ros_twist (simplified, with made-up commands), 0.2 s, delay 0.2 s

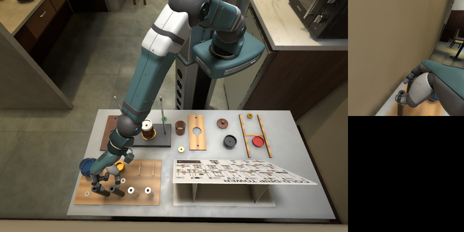R 323 -668 176, 54 -18 -82, -32 -95 0, 19, tips 15 23 124, 15 70 125, 6 43 75. Base. Camera 521 -523 787, -46 26 -85, 50 87 -1

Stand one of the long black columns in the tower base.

twist: {linear: {x: 0.001, y: 0.000, z: -0.073}, angular: {x: 0.00, y: 0.00, z: 0.00}}
gripper: {position: 0.019}
thumb: {thumb_x: 0.000, thumb_y: 0.000, thumb_z: 0.000}
index: {index_x: 0.000, index_y: 0.000, index_z: 0.000}
middle: {middle_x: 0.000, middle_y: 0.000, middle_z: 0.000}
cmd_vel: {linear: {x: 0.000, y: 0.000}, angular: {z: 0.00}}
